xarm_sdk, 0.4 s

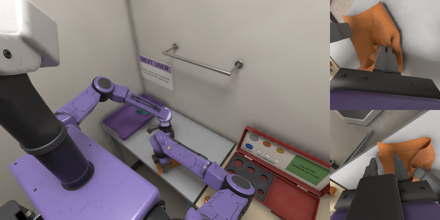R 354 37 839, 0 0 -100, 45 89 0, 39. L 450 90 819, -34 -25 -91, 72 54 -42, 3. Base. Camera 34 -278 1638, 56 48 -68, 60 -80 -7
right.set_servo_cartesian([353.5, 37.0, 838.8, -179.8, 0.0, 153.0])
right.set_gripper_position(355)
left.set_servo_cartesian([450.3, 90.0, 819.0, -155.0, -0.2, 126.9])
left.set_gripper_position(26)
base.move(0.0, 0.0, 0.0)

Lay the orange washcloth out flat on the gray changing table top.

right.set_servo_cartesian([362.5, 49.9, 811.0, -179.7, -0.1, 150.5])
right.set_gripper_position(247)
left.set_servo_cartesian([450.5, 90.2, 816.9, -155.0, -0.2, 126.9])
left.set_gripper_position(49)
base.move(0.1, 0.0, 0.0)
